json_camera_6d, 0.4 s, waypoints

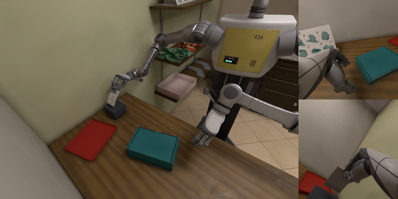R -233 -68 981, -50 85 -15, -40 -38 -84, 0, tips 17 43 134, 24 54 135, 9 54 135, -11 51 132. L 222 158 665, -26 58 78, 39 -67 63, 69, tips 12 -8 134, 24 -93 136, 7 -94 136, -11 -94 131. Base. Camera 1599, -7 -77 -63
{"right": {"position": [-0.233, -0.068, 0.981], "rotation": [0.771, 0.359, -0.526, -0.397, -0.375, -0.838], "gripper": 0.000, "thumb": [0.017, 0.043, 0.134], "index": [0.024, 0.054, 0.135], "middle": [0.009, 0.054, 0.135], "ring": [-0.011, 0.051, 0.132]}, "left": {"position": [0.222, 0.158, 0.665], "rotation": [-0.882, -0.468, 0.052, 0.392, -0.670, 0.630], "gripper": 0.069, "thumb": [0.012, -0.008, 0.134], "index": [0.024, -0.093, 0.136], "middle": [0.007, -0.094, 0.136], "ring": [-0.011, -0.094, 0.131]}, "base": [0.000, 0.000, 0.000]}

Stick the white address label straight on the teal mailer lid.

{"right": {"position": [-0.236, -0.074, 0.973], "rotation": [0.771, 0.359, -0.526, -0.396, -0.377, -0.837], "gripper": 0.000, "thumb": [0.021, 0.077, 0.117], "index": [0.020, 0.034, 0.125], "middle": [0.006, 0.043, 0.129], "ring": [-0.011, 0.051, 0.132]}, "left": {"position": [0.222, 0.158, 0.665], "rotation": [-0.882, -0.468, 0.052, 0.393, -0.670, 0.630], "gripper": 0.070, "thumb": [0.012, -0.008, 0.134], "index": [0.024, -0.093, 0.136], "middle": [0.007, -0.094, 0.136], "ring": [-0.011, -0.094, 0.131]}, "base": [0.000, 0.000, 0.000]}
